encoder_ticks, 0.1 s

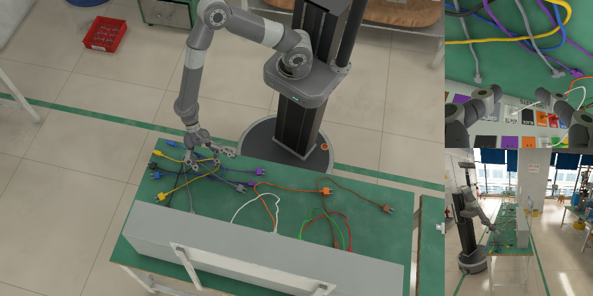R joints 48 49 26 113 -132 -33 -27, 575 -71 903, 29 53 -80, -86 51 3, 47, tips 0 -36 175, 30 122 159, 0 34 178, -30 125 157. Torso joints 843. Base. Camera 1091 554 2471, -35 -35 -87, -64 77 -5
2599,2604,2342,3331,546,1671,1741,47,0,-36,175,30,122,159,0,34,178,-30,125,157,843,0,0,2048

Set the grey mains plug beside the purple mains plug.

2543,2630,2326,3278,493,1546,1747,47,0,-36,175,30,125,156,0,33,178,-30,124,157,843,0,0,2048
